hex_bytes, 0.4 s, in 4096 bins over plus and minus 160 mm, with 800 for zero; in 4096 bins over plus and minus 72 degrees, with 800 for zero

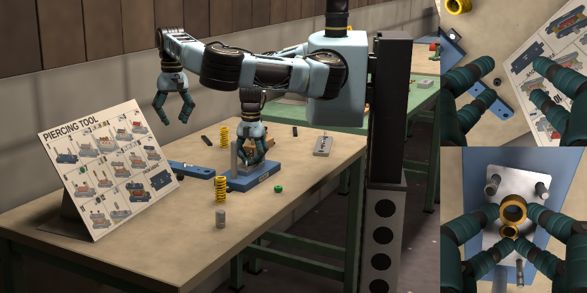R 91 606 1776, 0 100 0, 93 0 -38, 20, tips 19 -19 131, 19 18 131, -19 7 127, -19 -6 127. L -133 419 1601, 1 100 0, -95 0 -31, 34, tips 19 25 131, 19 -25 131, -19 -25 131, -19 25 131. Base. Camera 665, 0 30 95, 100 1 0

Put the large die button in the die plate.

800800800800800800B6380076581C8008C982880088B823800764828800800800800800800B12800800800800800800800800800800800800800800800
